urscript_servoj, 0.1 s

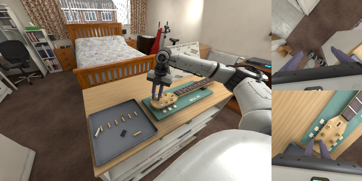R joints 74 69 -68 101 -94 98 96, 441 -388 65, 0 0 -100, -90 -43 0, 25. L joints 122 59 -104 99 -72 101 -93, 440 322 202, 0 0 -100, 74 -68 0, 128. Torso joints 364. Base. Camera 143 -46 465, 66 -42 -62, -54 -84 0
servoj([1.2994, 1.2057, -1.1868, 1.7708, -1.6405, 1.7149, 1.6727]) # right
rq_move(206) # right
servoj([2.1290, 1.0241, -1.8184, 1.7270, -1.2482, 1.7601, -1.6150]) # left
rq_move(0) # left
set_torso([0.364])
set_base([0.000, 0.000, 0.0000])

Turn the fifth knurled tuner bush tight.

servoj([1.2941, 1.2043, -1.1803, 1.7692, -1.6416, 1.7169, 1.1569]) # right
